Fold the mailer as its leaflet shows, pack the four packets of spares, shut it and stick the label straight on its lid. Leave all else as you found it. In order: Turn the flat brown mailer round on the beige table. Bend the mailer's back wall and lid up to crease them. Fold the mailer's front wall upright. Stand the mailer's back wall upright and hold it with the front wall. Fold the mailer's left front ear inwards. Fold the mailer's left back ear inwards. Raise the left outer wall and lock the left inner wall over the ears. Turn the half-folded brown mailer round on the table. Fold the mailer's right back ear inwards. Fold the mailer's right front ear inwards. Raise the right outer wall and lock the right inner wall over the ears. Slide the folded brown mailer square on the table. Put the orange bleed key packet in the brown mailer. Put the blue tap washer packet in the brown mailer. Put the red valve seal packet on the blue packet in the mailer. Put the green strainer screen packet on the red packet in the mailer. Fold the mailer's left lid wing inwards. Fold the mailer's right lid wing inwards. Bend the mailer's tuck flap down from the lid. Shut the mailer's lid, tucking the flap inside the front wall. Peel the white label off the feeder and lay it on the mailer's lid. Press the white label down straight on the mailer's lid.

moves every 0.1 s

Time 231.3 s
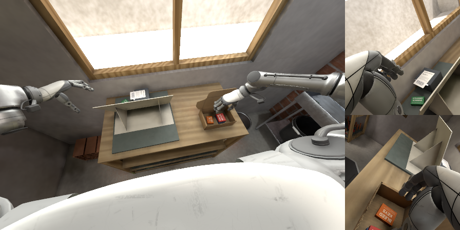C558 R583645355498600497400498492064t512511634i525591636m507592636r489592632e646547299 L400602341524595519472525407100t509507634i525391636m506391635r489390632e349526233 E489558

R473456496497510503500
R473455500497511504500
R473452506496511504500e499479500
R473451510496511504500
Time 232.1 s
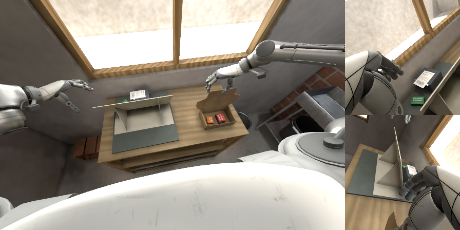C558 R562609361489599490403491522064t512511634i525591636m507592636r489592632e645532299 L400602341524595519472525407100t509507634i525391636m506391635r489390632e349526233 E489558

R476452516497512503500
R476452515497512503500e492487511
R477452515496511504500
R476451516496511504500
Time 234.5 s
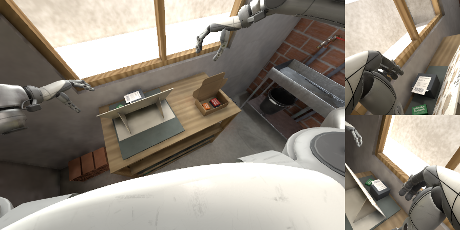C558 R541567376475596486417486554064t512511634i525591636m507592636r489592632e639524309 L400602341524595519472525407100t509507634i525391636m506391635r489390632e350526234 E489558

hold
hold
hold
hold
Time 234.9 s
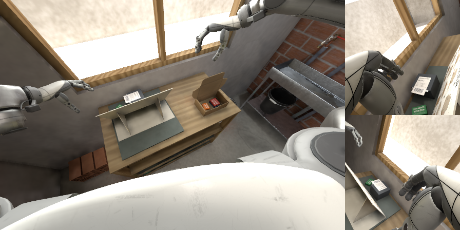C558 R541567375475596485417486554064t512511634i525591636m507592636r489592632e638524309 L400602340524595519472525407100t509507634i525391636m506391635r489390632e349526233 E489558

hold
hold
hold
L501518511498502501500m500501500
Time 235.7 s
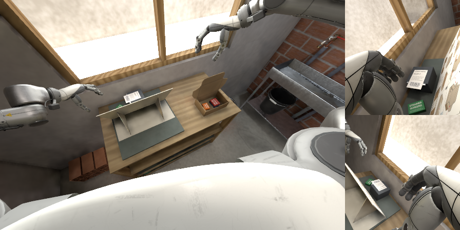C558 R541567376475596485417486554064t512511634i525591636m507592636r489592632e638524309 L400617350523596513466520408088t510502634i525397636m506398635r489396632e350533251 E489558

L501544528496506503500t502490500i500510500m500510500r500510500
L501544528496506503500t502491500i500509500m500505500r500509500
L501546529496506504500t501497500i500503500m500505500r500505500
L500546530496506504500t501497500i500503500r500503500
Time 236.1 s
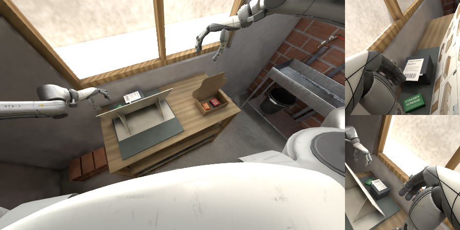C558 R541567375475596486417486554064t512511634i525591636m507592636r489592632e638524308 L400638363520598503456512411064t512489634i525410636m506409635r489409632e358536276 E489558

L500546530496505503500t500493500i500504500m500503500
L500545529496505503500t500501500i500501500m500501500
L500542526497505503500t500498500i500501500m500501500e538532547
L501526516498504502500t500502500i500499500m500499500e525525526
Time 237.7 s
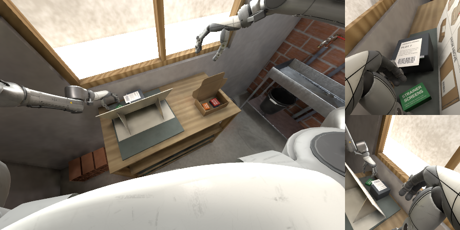C558 R541567375475596485417486554064t512511634i525591636m507592636r489592632e638524308 L399660377516599495447504415061t512488634i525411636m506410635r489410632e375547301 E489558

L505529507500495500500
L508534509500496500500
L507529511
L505524508501499501500
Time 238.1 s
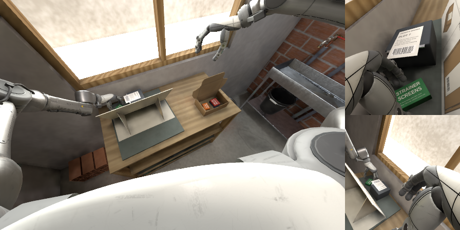C558 R541567375475596485417486554064t512511634i525591636m507592636r489592632e638524308 L402674381516599495451504413061t512488634i525411636m506410635r489410632e381559304 E489558

L503519503
L501510500
hold
hold
L500499498
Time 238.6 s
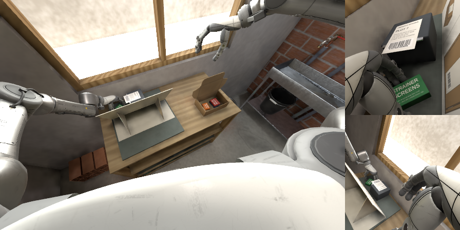C558 R541567375475596485417486554064t512511634i525591636m507592636r489592632e638524308 L402678382516599496452504413061t512488634i525411636m506410635r489410632e383565304 E489558

hold
hold
L500499498
L500499497
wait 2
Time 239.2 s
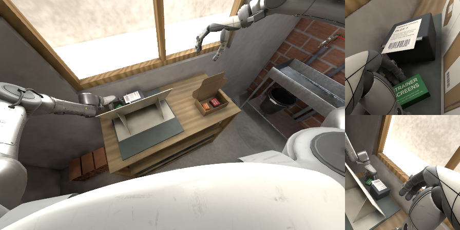C558 R541567375475596485417486554064t512511634i525591636m507592636r489592632e638524308 L402678382515599496452504413061t512488634i525411636m506410635r489410632e383565304 E489558

hold
Lt501497500i500503500m500504500r500503500
Lt501495500i500504500m500505500r500505500
Li500505500m500505500r500505500
Lt501496500i500505500m500505500r500505500
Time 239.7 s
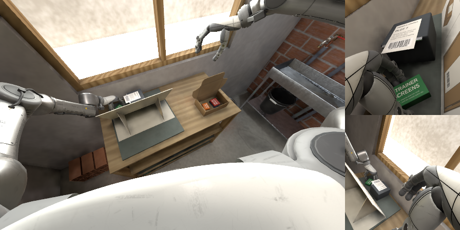C558 R541567375475596485417486554064t512511634i525591636m507592636r489592632e638524308 L402678382515599496452504413051t513483634i525416636m506415636r489415632e383565304 E489558

Lt501496500i500506500m500505500r500505500
Lt501496500i500506500m500505500r500505500
Lt501496500i500506500m500505500r500505500
Lt500501500i500503500m500505500r500506500
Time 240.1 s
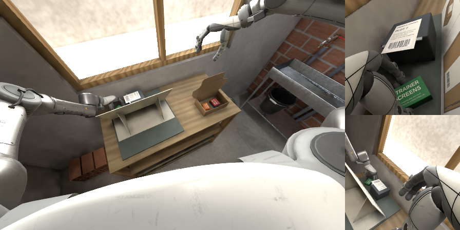C558 R541567375475596485417486554064t512511634i525591636m507592636r489592632e638524308 L402678382515599496452504413043t513480634i525422636m506421636r489421632e383565304 E489558

Lt500499500m500501500r500506500
Lt501493499i500504499r500501500
Lt501487498i500506498m500501499r500501499
Lt501484497i500507498m500503498r500502499
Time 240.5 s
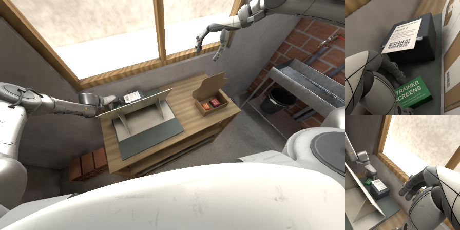C558 R541567375475596485417486554064t512511634i525591636m507592636r489592632e638524308 L402678382515599496452504413041t514480634i525423635m506422635r489423632e383565304 E489558

Lt501486498m500503499
Lt501486498i499508499m500504499r500502500
L500497499t501486498
L500495498t501486498
L499486496t501486497
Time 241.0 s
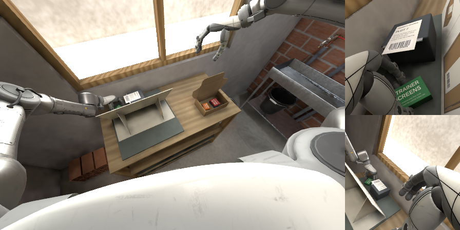C558 R541567375475596485417486554064t512511634i525591636m507592636r489592632e638524308 L402677382515599496452504413040t514479634i525423636m506423635r489423632e383564304 E489558

L497473492t501486497r500503499
L495461488t501486497
L494454484500498500500t501487498
L498450486500495499500t501487498r500502500
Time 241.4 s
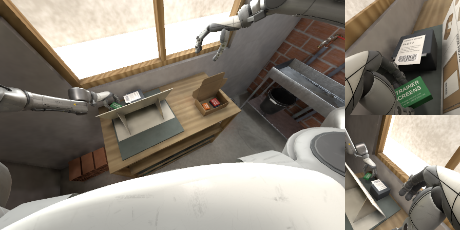C558 R541567375475596485417486554064t512511634i525591636m507592636r489592632e638524308 L400663378515599497453504412040t514479634i525423636m506423635r489423631e374551298 E489558

L505446491500491499500t501486498
L513445497499487499500t501486498
L517446499499486500500t501486498
L523450499499486500500t501486498
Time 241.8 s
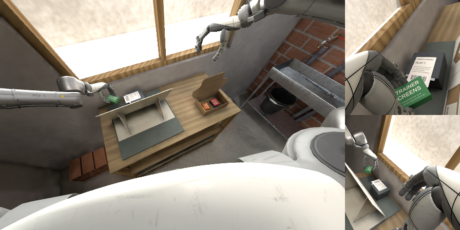C558 R541567375475596485417486554064t512511634i525591636m507592636r489592632e638524308 L405639377515599499470504405040t514479634i525423636m506423635r489423632e364540287 E489558

L528455499500486500500t501486497
L535460498500485499500t501486497
L540464497500484499500t501486497e501502502
L547468496500484500500t501486498m500503500e506502512
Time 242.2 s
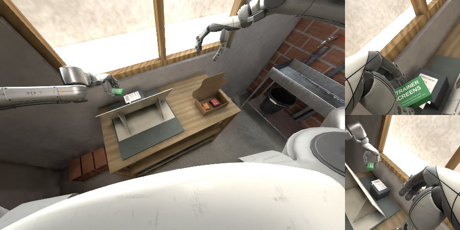C558 R541567375475596485417486554064t512511634i525591636m507592636r489592632e638524308 L418624376516599502489504401040t514479634i525423636m506423635r489423632e361540282 E489558

L552472495500485500500t501486498e512502521
L555475495500485500500t501486498r500503499e518503528
L555475495500485500500t501486498m500503499e523502534
L555477494500484500500t501486498e528502538
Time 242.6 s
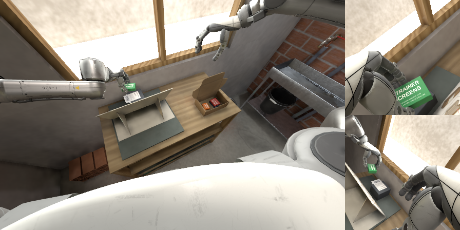C558 R541567375475596485417486554064t512511634i525591636m507592636r489592632e638524308 L442612374515599506515504401040t514479634i525423636m506423635r489423631e367541291 E489558

L555476495500484500500t501486498r500502499e534498542
L555478494500485500500t501486497e540497542
Re498500503 L555477494500485500500t501486497e546494543
L554478494500485501500t501486497r500501500e551494541
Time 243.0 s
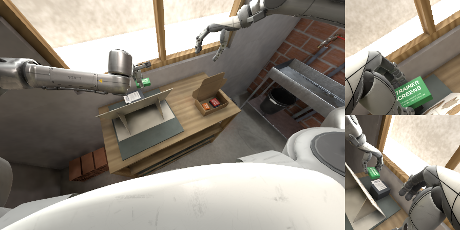C558 R541567375475596485417486554064t512511634i525591636m507592636r489592632e638524308 L465603373514599510536505407040t514479634i525423636m506423635r489423631e383540308 E489558

L555477495499484501500t500486498e556492540
L543481495499488500500t500486498e546492529
Re498504504 L522490497500494500500t500486498
Lt500486498
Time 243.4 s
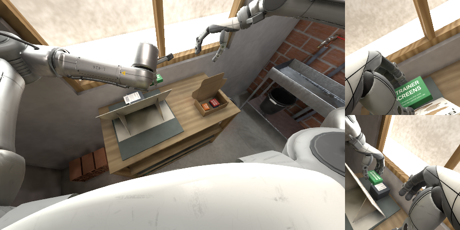C558 R540568375474596485417486554064t512511634i525591636m507592636r489592632e637524308 L479598371512599512549505413040t514479634i525423636m506423635r489422631e399538319 E489558

Lt500486497
Lt500486497
Lt500486497
Lt500487498
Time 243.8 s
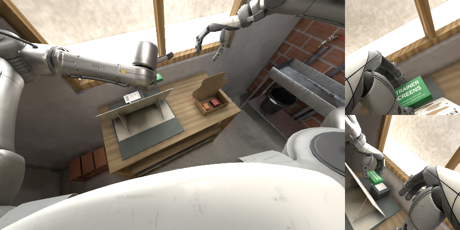C558 R541567375475596485417486554064t512511634i525591636m507592636r489592632e638524308 L479597372512599512549504413040t514479634i525423636m506423635r489422631e400537319 E489558

Lt500487498
L499499499t500487498
Lt500486498
Lt500486498
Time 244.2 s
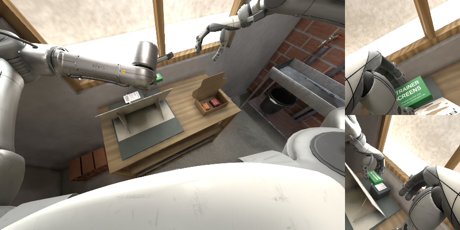C558 R541567375474596485417486554064t512511634i525591636m507592636r489592632e638524308 L479597372512599512549504413040t514479634i525423636m506423635r489422631e400537319 E489558

Lt500486498
Lt500486497
Lt500486497 B500497501
Lt500486497 B499492502
Lt500487498 B498485504
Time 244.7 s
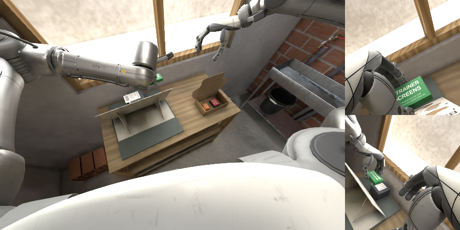C558 R541567375475596485417486554064t512511634i525591636m507592636r489592632e639524308 L479597372512599512549504413040t514479634i525423636m506423635r489422631e401537319 E489558

Lt500487498 B497478505
Lt500487498 B496472507
Lt500486498 B495466508
Lt500486498 B495461509
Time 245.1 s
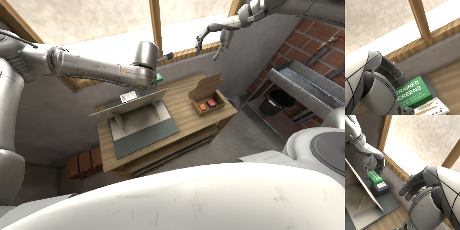C558 R541567375475596485417486554064t512511634i525591636m507592636r489592632e638524308 L479597372512599512549504413040t514479634i525423636m506423635r489422631e400537319 E489558

Lt500486497 B495456510
Lt500486497 B494451512
Lt500486497 B493446513
Lt500487498 B493442514
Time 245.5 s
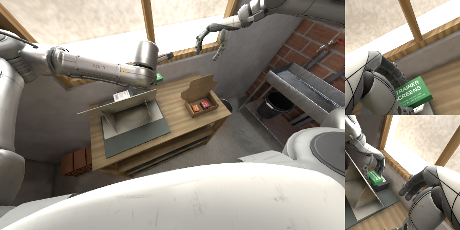C558 R541567375475596485417486554064t512511634i525591636m507592636r489592632e641524309 L479597372512599511549504413040t514479634i525423636m506423635r489422631e403537319 E489558

Lt500487498 B493439514
Lt500487498 B492436515
Lt500486498 B492435516
Lt500486498 B492433517
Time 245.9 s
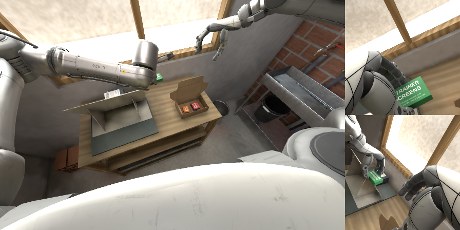C558 R541567375474596485417486554064t512511634i525591636m507592636r489592632e638524308 L479597372512599512549504413040t514479634i525423636m506423635r489422631e400537319 E489558

Lt500486498 B492431516
Lt500486497 B491430516
Lt500486497 B492431516
Lt500486497 B492431517
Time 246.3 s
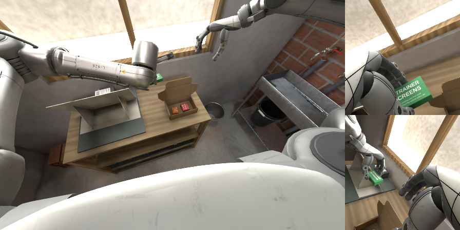C558 R541567375474596485417486554064t512511634i525591636m507592636r489592632e638524308 L479597372512599512549504413040t514479634i525423636m506423635r489422631e400537319 E489558

Lt500487498 B492433516
Lt500487498 B492435516
Lt500487498 B493438515
Lt500486498 B493441514
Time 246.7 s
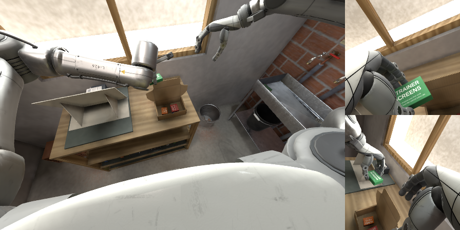C558 R540567375474596485417486554064t512511634i525591636m507592636r489592632e637524308 L478597372511599512549505413040t514479634i525423636m506423635r489422631e399537319 E489558

Lt500486498 B493444513
Lt500486497 B493449512
Lt500486497 B494453512
Lt500486497 B495458510
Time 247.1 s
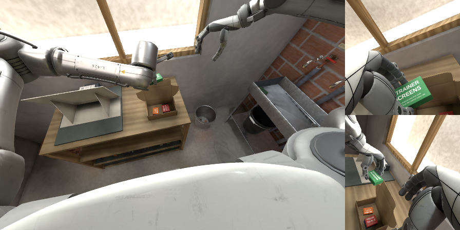C558 R540567375474596485417486554064t512511634i525591636m507592636r489592632e637524308 L478597372511599512549505413040t514479634i525423636m506423635r489422631e399537319 E489558

Lt500487498 B496464509
L498500499t499487498 B496469507
Lt499487498 B496475506
Lt500486498 B497481504
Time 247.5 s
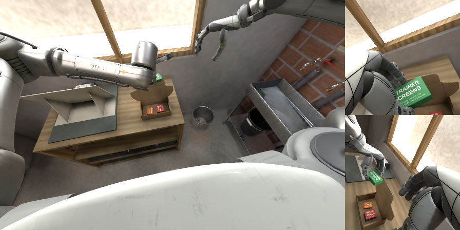C558 R540567375474596485417486554064t512511634i525591636m507592636r489592632e637524308 L478597372511599511549504413040t514479634i525423636m506423635r489422631e399538319 E489558

Lt499486497 B499488503
Lt499486497
Lt499486497
Lt499487498
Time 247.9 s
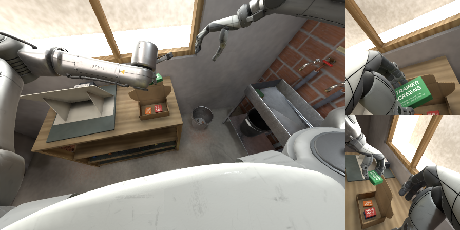C558 R540567375474596485417486554064t512511634i525591636m507592636r489592632e637524308 L478597372511599512549504413040t514479634i525423636m506423635r489422631e399538319 E489558

Lt499487498
Lt499487498
Lt499486498
Lt499486498
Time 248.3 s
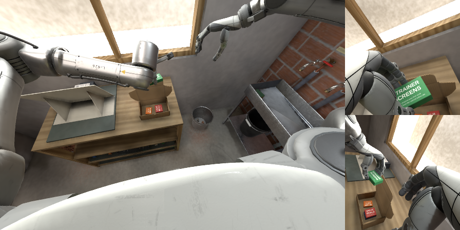C558 R541567375475596485417486554064t512511634i525591636m507592636r489592632e638524308 L479597372512599512549504413040t514479634i525423636m506423635r489422631e400538319 E489558

Lt499486497
Lt499486497
Lt499486497
Lt499487498
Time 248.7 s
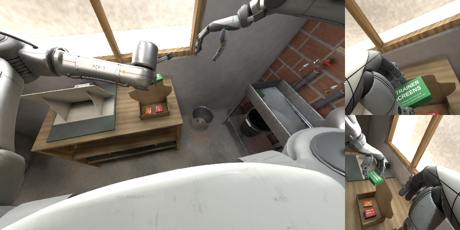C558 R541567375475596485417486554064t512511634i525591636m507592636r489592632e638524308 L479597372512599511549504413040t514479634i525423636m506423635r489422631e400538319 E489558

R500500498 L500500498t499487498
R500504498e498507503 L500504499t499486498e501506500
R499510499e498513503 L499510499t499486497e501512500
R498516499e498520504 L498516499t499486497e500518500
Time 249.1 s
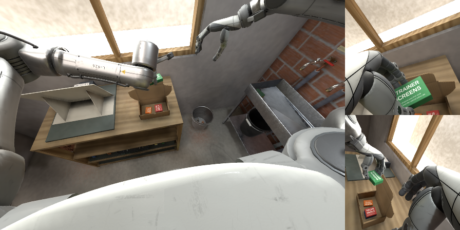C558 R541567375475596485417486554064t512511634i525591636m507592636r489592632e637524308 L479597372511599512549504413040t514479634i525423636m506423635r489422631e400537319 E489558

R498521499e499523503 L499521499t499486497e500522500
R499527498e499526503 L499527498t499487498e501527501
R500525498e499524503 L499525498t499487498e500525500
R499518498e499520502 L499518498t499487498e500520500
